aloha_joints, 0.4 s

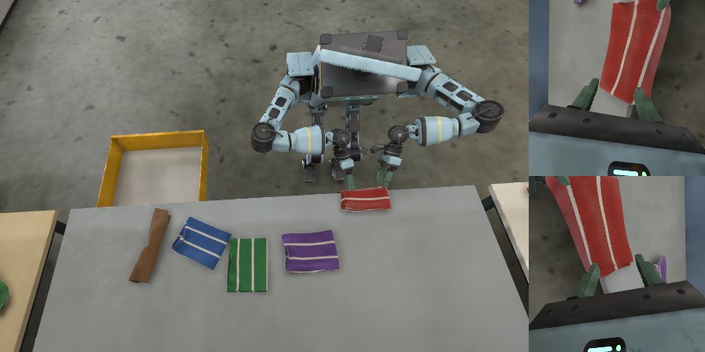R joints 125 34 -97 130 39 -78 8, 520 -62 864, 70 22 -67, 69 -1 72, 64. L joints 135 36 -107 132 40 -70 14, 516 75 863, 70 -24 -67, -69 1 -72, 63. Torso joints 298. Base. Camera 1028 -383 2000, -45 -3 -89, 3 100 -5
[2.353, 0.629, -1.872, 2.303, 0.690, -1.226, 0.237, 0.57, 2.187, 0.601, -1.691, 2.269, 0.684, -1.355, 0.144, 0.58, 0.298, 0.000, 0.000, 0.000]

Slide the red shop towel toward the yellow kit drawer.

[2.236, 0.575, -1.984, 2.498, 0.253, -1.518, 0.414, 0.63, 2.105, 0.549, -1.851, 2.459, 0.254, -1.595, 0.314, 0.61, 0.297, 0.000, 0.000, 0.000]
